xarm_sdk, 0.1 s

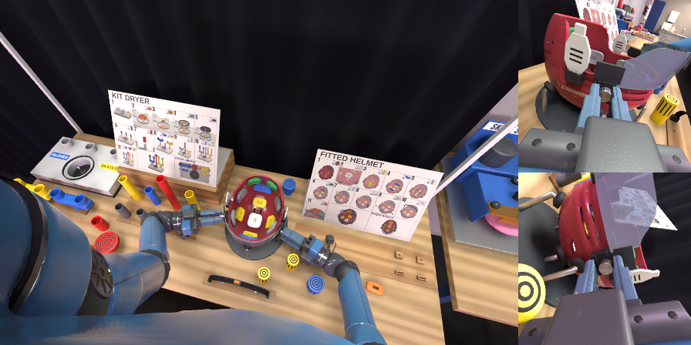R 425 7 128, 35 93 -5, 16 -1 99, 24. L 426 247 142, 38 -92 -7, -92 -39 7, 16. Base. Head 14 56. Camera 99 18 971, 54 14 -83, 25 -97 0
right.set_servo_cartesian([424.7, 6.7, 127.7, 92.9, -8.9, 158.8])
right.set_gripper_position(221)
left.set_servo_cartesian([425.5, 247.2, 141.6, 134.8, -84.1, -22.2])
left.set_gripper_position(145)
base.move(0.0, 0.0, 0.0)
head.move(14.3, 55.9)

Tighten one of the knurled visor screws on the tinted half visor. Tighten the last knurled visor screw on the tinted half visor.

right.set_servo_cartesian([425.1, 6.8, 126.8, 93.7, -8.6, 158.7])
right.set_gripper_position(275)
left.set_servo_cartesian([425.4, 247.2, 141.5, 134.5, -84.0, -21.8])
left.set_gripper_position(247)
